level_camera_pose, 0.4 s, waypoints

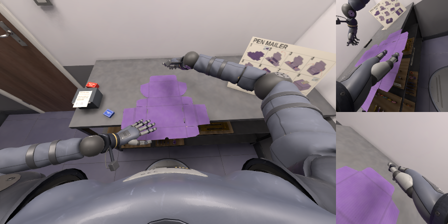R 28 495 562, -17 98 9, -28 -14 95, 0, tips 65 96 79, 23 80 105, 5 84 111, -13 79 106, -32 68 91. L -145 574 157, 17 99 5, -74 16 -65, 48, tips 68 -87 86, 34 -145 94, 6 -156 99, -23 -148 93, -49 -122 85. Base. Head -3 60. Camera 1404, 0 87 50, 100 0 0
R507624390483598509472486595000t500500500i500500500m500500500r500500500l500500500 L464643289517599505426516435048t500500500i500500500m500500500r500500500l500500500 B500500500 E500500

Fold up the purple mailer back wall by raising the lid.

R500625404471595511470480593000t499501500i500501501 L469658277522598505420520443049i500499498m500499499l500498497
